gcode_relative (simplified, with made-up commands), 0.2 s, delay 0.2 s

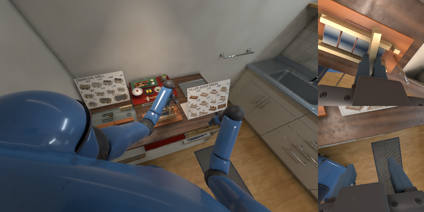R 550 -179 1070, 30 2 -95, 63 -76 18, 64. L 605 185 986, 0 0 -100, 81 -59 0, 11. Base. Head 24 54. Camera 97 30 1703, 54 24 -81, 41 -91 0

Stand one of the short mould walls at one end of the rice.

T2 G91 G1 X4.9 Y-12.0 Z-8.2 A-0.1 B0.2 C-2.7 S0.0
